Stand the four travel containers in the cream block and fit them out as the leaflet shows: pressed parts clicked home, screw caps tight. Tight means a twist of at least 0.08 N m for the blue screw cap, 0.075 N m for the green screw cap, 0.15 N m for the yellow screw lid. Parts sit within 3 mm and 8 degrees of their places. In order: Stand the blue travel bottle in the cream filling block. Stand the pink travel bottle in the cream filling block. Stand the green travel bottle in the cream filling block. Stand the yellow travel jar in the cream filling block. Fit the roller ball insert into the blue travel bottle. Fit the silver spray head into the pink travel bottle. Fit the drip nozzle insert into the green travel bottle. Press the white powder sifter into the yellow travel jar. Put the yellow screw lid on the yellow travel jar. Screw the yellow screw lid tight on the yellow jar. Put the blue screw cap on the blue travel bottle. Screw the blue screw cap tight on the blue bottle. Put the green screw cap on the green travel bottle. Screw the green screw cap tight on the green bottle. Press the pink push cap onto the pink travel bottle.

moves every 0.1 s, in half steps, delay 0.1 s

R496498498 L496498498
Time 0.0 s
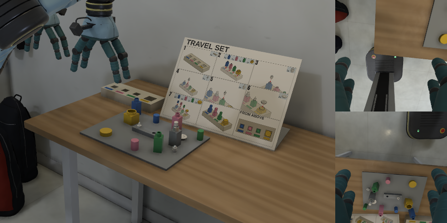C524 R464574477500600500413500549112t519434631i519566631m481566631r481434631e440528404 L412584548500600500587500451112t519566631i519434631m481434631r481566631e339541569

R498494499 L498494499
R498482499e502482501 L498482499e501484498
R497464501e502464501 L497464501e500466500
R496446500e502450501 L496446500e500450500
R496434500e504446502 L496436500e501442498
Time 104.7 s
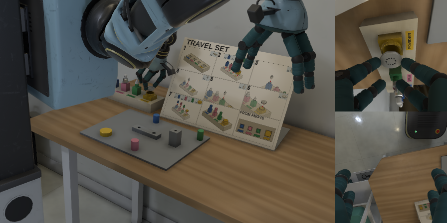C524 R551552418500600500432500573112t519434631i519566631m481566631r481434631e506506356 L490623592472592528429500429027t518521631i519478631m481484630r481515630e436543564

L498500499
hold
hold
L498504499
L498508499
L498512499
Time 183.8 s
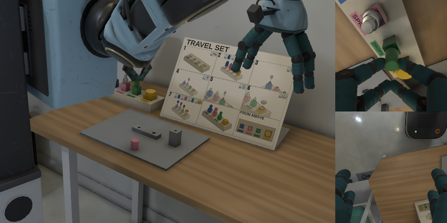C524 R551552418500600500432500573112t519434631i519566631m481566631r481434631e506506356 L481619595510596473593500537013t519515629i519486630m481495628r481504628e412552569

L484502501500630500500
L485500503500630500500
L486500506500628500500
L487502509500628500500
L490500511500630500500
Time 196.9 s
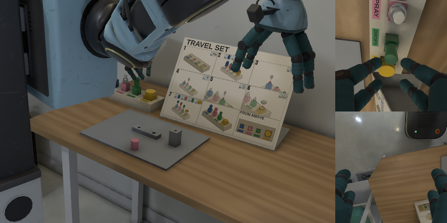C524 R551552418500600500432500573112t519434631i519566631m481566631r481434631e506506356 L484617598527596489538500593025t518521631i519479631m481479631r481521631e402550569

L498512513501372498500
L497512510501394498500
L496510507499422497500t500495500i500505500m500505500r500495500
L498504504498454499500t500496499i500503499m500503499r500497499
L497502501t500489496i500517494m500517494r500483494
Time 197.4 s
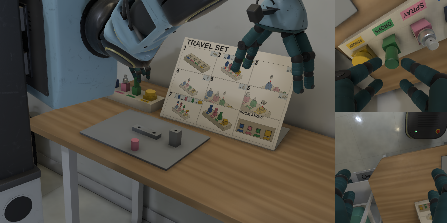C524 R551552418500600500432500573112t519434631i519566631m481566631r481434631e506506356 L484619601526596514454500589024t518520631i519480631m481480631r481520631e399549569

L498500499500494500500t500496500i500504500m500504500r500496500
Lt500503501i500497501
Lm500499503r500502503
Lm500501502r500499502
Lm500503501r500497501
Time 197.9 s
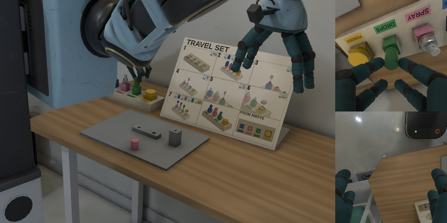C524 R551552418500600500432500573112t519434631i519566631m481566631r481434631e506506356 L483619601525596516446500584020t518518631i519482631m481487630r481513630e399549569

Lt500491497i500514495m500511495r500489495
Lt500480492i500530486m500526485r500474485
Lt500497501i500503501m500499501r500500501
Lt500493498i500511496m500510496r500491496
Lt500483492i500526486m500523486r500477486
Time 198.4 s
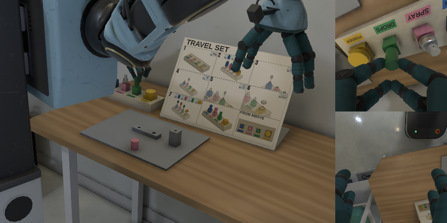C524 R551552418500600500432500573112t519434631i519566631m481566631r481434631e506506356 L484620601525596516446500584016t518516631i519485631m481494629r481507629e399549569

Lt500474485i500538474m500535473r500465473
Lr500467474
Li500538474m500534473r500466474
hold
hold
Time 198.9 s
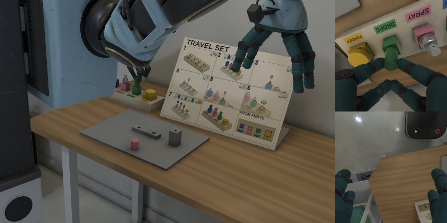C524 R551552418500600500432500573112t519434631i519566631m481566631r481434631e506506356 L484620601525596516446500584013t518514629i519485630m481495629r481505629e399549569

L499498497500516500500
L500500496500538500500
L500500491500572500500
L501500489500598500500
L500498487500616500500
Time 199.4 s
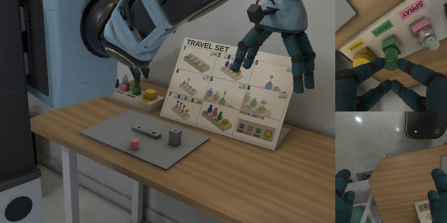C524 R551552418500600500432500573112t519434631i519566631m481566631r481434631e506506356 L484620600528596506479500598013t518514629i519485630m481495629r481505629e399549569

L498498486501622498500
L496498487501624498500
L494500486501624498500
L491498487500624500500
L488498487500624500500
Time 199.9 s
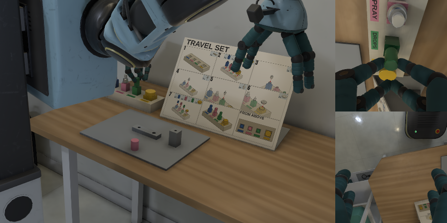C524 R551552418500600500432500573112t519434631i519566631m481566631r481434631e506506356 L483620596522596481565501576013t518514629i519485630m481495629r481505629e406551569

L487498491501624498500
L486498493501624498500
L486498497501624498500
L485498499502624501500
L486500502502624501500
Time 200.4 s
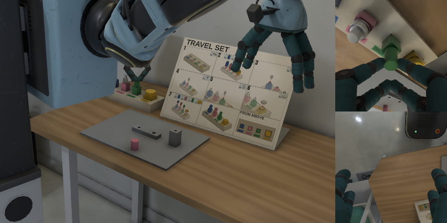C524 R551552418500600500432500573112t519434631i519566631m481566631r481434631e506506356 L480620595501595470600500503013t518514629i519485630m481495629r481505629e417552568

L487498503502622501500
L488498505500614500500
L490498506500600500500
L493498505501576498500e513488500
L494498504501552498500
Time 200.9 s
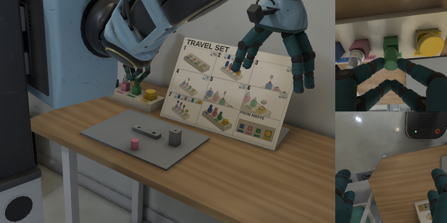C524 R551552418500600500432500573112t519434631i519566631m481566631r481434631e506506356 L477620596478595479569500427013t518514629i519485630m481495629r481505629e426551566

L497498501501528498500t500477488i500539473
hold
L498498499500504500500
hold
hold
